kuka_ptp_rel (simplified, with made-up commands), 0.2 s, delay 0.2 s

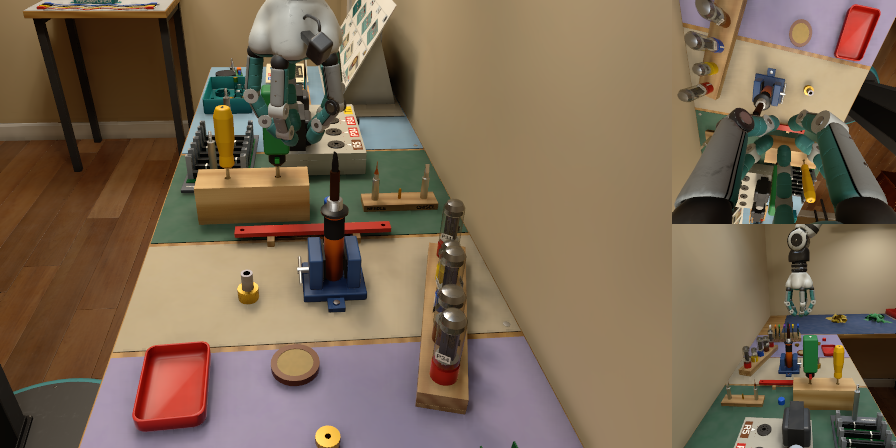R joints 19 35 108 0 37 -149, 543 -166 251, 0 0 -100, -64 76 0, 30, tips 0 -23 146, 21 -7 147, 13 18 147, -13 18 146, -21 -7 146. Torso joints 869. Base. Camera 450 -775 506, 19 82 -54, 98 -22 2

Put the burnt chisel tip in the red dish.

PTP_REL {A1 -0.34, A2 3.60, A3 -2.29, A4 0.01, A5 -1.32, A6 0.33}
GRIP(29.8)
